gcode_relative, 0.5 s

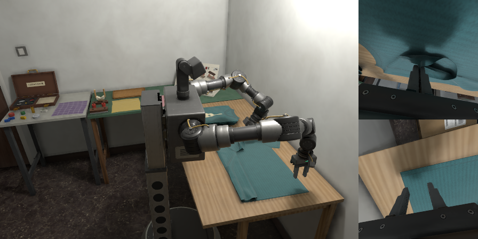R 617 -222 107, 0 0 -100, -100 -9 0, 42. L 460 270 57, -61 -6 -79, 10 -99 0, 2. Base. Camera -64 -1235 1044, 6 87 -48, 100 -9 -4

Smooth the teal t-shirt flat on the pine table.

T2 G91 G1 X-42.9 Y-4.9 Z42.4 A0.2 B-3.6 C-0.2 S1.7
